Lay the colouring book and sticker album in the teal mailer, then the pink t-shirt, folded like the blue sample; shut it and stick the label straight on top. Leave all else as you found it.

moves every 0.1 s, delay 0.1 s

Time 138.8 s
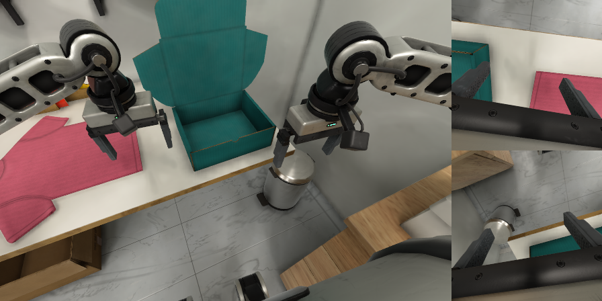C551 R543585313500600500404500471110e612541295 L455586319500600500404500471110e402547272 E483550

hold
E510499
E534496
E568493
E599490
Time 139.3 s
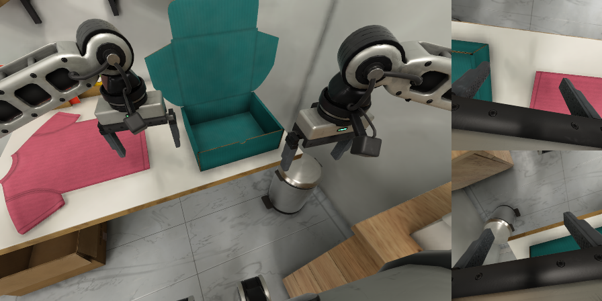C550 R549586310500600500402500479110e617541285 L462586322500600500402500479110e405547280 E488549

E620487
E624487
E612488
E584491
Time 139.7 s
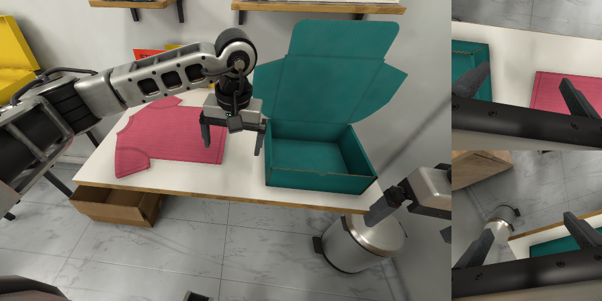C547 R582587276500600500404500529110e629542222 L512588329500600500404500528110e442548320 E517546

E549495
hold
hold
hold
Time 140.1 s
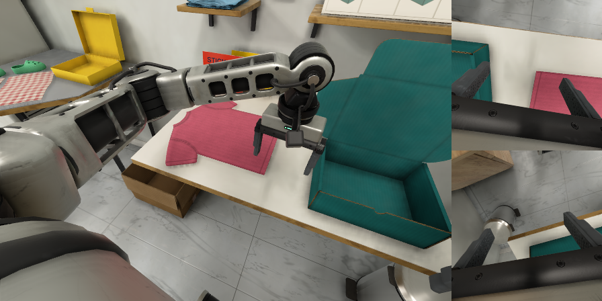C546 R591587257500600500413500549110e625542194 L534588324500600500413500549110e464549330 E530545

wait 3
E498495
E487475
E470445
E454418
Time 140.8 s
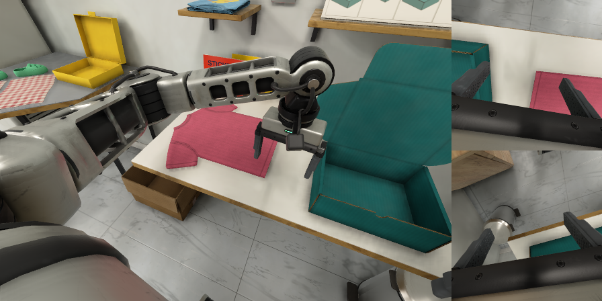C543 R590588258500600500412500547110e626544196 L532589325500600500412500547110e461550329 E528542

E449408
E456420
E472450
hold
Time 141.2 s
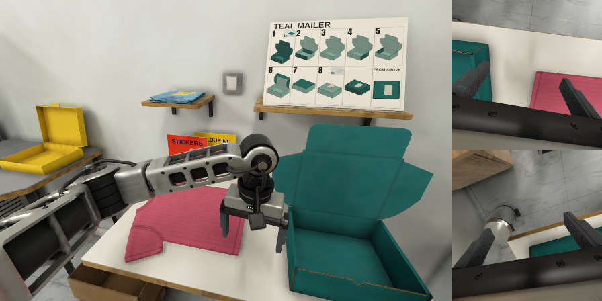C522 R582597274500600500404500528110e630552221 L511598327500600500404500528110e442558317 E517521

hold
hold
hold
hold
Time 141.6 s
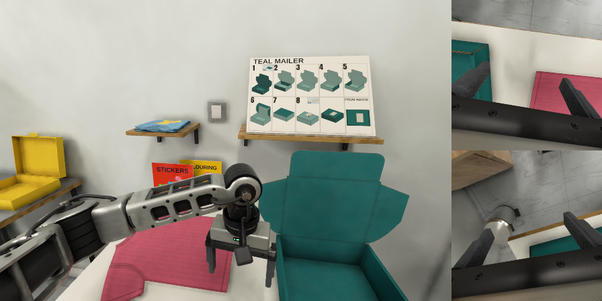C519 R581598277500600500403500525110e630553225 L508599328500600500403500525110e439559315 E515518

hold
E499503
E495520
E489548
E484572
E482579
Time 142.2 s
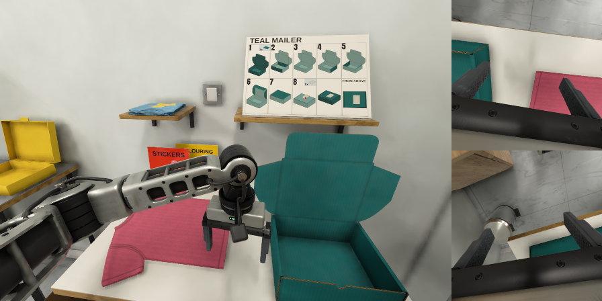C526 R579595279500600500403500523110e630550228 L506596328500600500403500522110e436557314 E513525

E486563
hold
hold
hold
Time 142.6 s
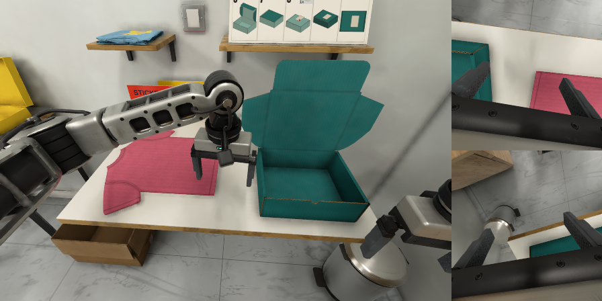C540 R576589284500600500401500517110e629545236 L500590329500600500401500517110e432551311 E510539

hold
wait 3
E506491
E523468
E545438
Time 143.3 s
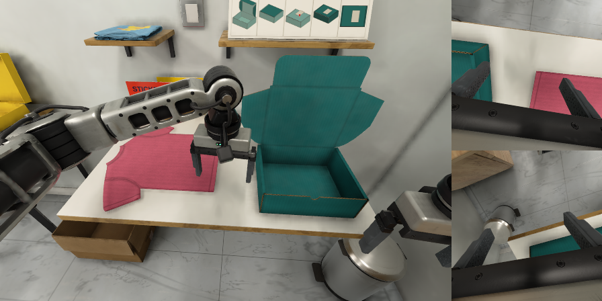C540 R577589284500600500402500518110e629545236 L500590329500600500402500517110e432551311 E510540

E560417
E561415
E546436
hold
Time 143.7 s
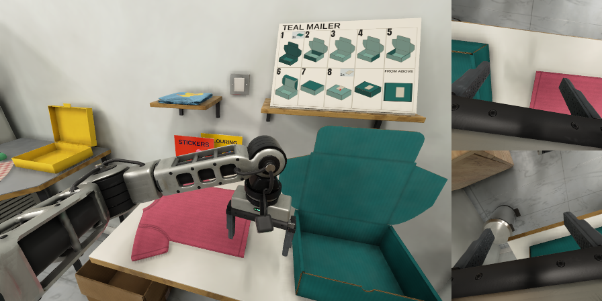C523 R587596265500600500408500538110e628552207 L522597326500600500408500538110e452558323 E523522

hold
hold
hold
hold
